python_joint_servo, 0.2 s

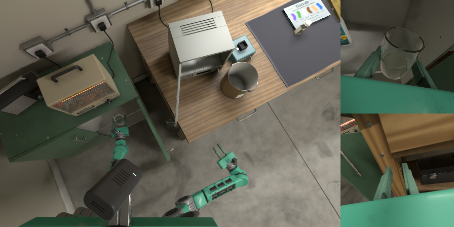R joints 68 -22 32 70 131 -129 126, 336 -438 223, 81 59 -5, 59 -81 0, 26. L joints -13 -6 -17 99 92 26 81, 528 204 117, 95 16 -28, 17 -99 0, 67. Torso joints 266. Base. Camera 314 -149 1435, 18 0 -98, 0 -100 0
right.servo_j([1.181, -0.380, 0.567, 1.214, 2.290, -2.254, 2.195])
right.gripper.move(0.026)
left.servo_j([-0.234, -0.112, -0.292, 1.727, 1.599, 0.454, 1.420])
left.gripper.move(0.067)
torso.move(0.266)
base.move(0.000, 0.000, 0.000)

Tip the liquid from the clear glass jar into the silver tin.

right.servo_j([1.181, -0.380, 0.566, 1.214, 2.289, -2.251, 2.193])
left.servo_j([-0.345, -0.208, -0.256, 1.897, 1.714, 0.635, 1.218])
left.gripper.move(0.059)
